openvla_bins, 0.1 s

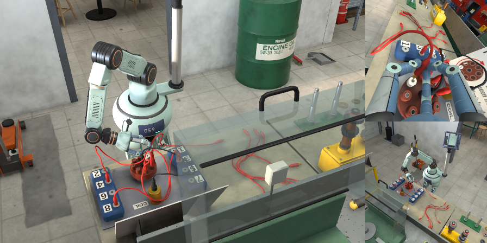R -154 114 1707, 94 25 24, 5 60 -80, 9, tips 0 -19 147, 7 6 144, -7 5 143. Base. Camera 1280, -3 -80 -60

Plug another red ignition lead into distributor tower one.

128 130 129 128 128 128 17 128 126 130 130 130 130 127 130 128 128 128 128
